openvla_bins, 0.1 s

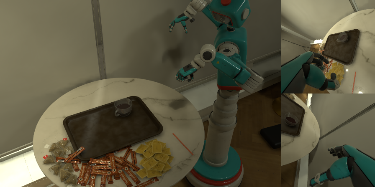R 184 -304 1484, 2 78 62, -97 -15 21, 63, tips 10 -8 81, 14 69 82, 3 70 83, -8 70 80, -19 69 68. L 180 -49 1269, 1 79 62, 100 -1 0, 15, tips 10 -12 72, 11 -46 73, 4 -29 49, -7 -26 44, -14 -25 40. Camera 1026, -1 -78 -62

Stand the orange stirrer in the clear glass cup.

128 128 128 128 128 128 255 128 128 128 128 128 128 128 128 128 128 128 128 128 128 128 133 147 130 128 119 121 14 129 121 126 130 134 126 128 128 127 128 128 126 128 129 128
